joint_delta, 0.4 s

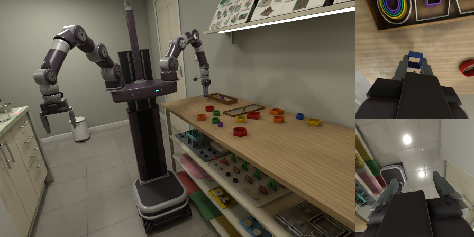R joints 38 40 7 87 0 47 -38, 424 -471 189, 0 0 -100, 0 -100 0, 94. L joints 114 39 22 98 0 22 -39, -96 542 77, 0 0 -100, 96 -27 0, 36. Torso joints 794. Base. Camera 1401 -271 478, -89 32 -33, 37 92 -10

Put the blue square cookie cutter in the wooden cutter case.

R500500500499500500500500 L409617421320506642734495 B500500500
